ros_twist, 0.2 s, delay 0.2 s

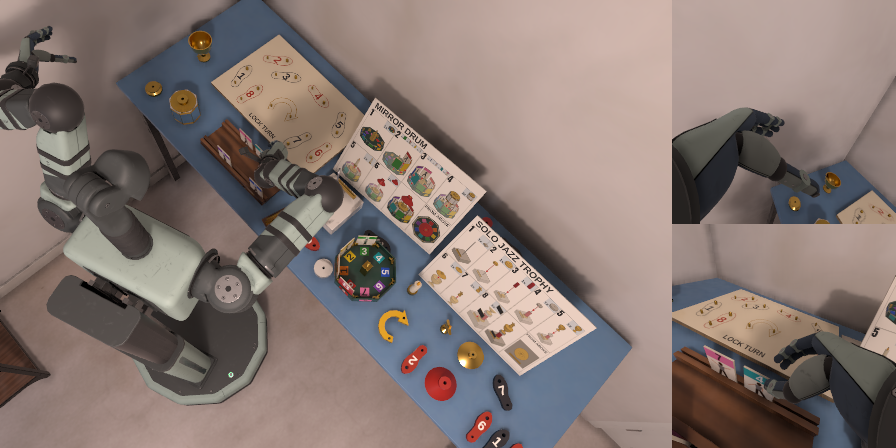R 544 -27 107, 18 55 -82, 95 -33 -1, 24, tips 12 21 104, 20 58 106, 6 58 105, -9 34 55. L 387 430 488, 83 -31 -46, -38 -92 -8, 81, tips 13 10 103, 18 -89 104, 3 -89 105, -11 -90 102. Base. Camera -100 -440 1586, 34 7 -94, 44 -89 9

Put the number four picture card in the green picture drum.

right_twist: {linear: {x: 0.013, y: 0.044, z: -0.069}, angular: {x: 0.00, y: 0.00, z: 0.00}}
right_gripper: {position: 0.015}
right_thumb: {thumb_x: 0.000, thumb_y: 0.010, thumb_z: 0.000}
right_index: {index_x: 0.000, index_y: -0.010, index_z: 0.000}
right_middle: {middle_x: 0.000, middle_y: -0.016, middle_z: 0.000}
right_ring: {ring_x: 0.000, ring_y: 0.000, ring_z: 0.000}
left_twist: {linear: {x: 0.002, y: 0.004, z: -0.002}, angular: {x: 0.00, y: 0.00, z: 0.00}}
left_gripper: {position: 0.081}
left_thumb: {thumb_x: 0.000, thumb_y: 0.000, thumb_z: 0.000}
left_index: {index_x: 0.000, index_y: 0.000, index_z: 0.000}
left_middle: {middle_x: 0.000, middle_y: 0.000, middle_z: 0.000}
left_ring: {ring_x: 0.000, ring_y: 0.000, ring_z: 0.000}
cmd_vel: {linear: {x: 0.000, y: 0.000}, angular: {z: 0.00}}
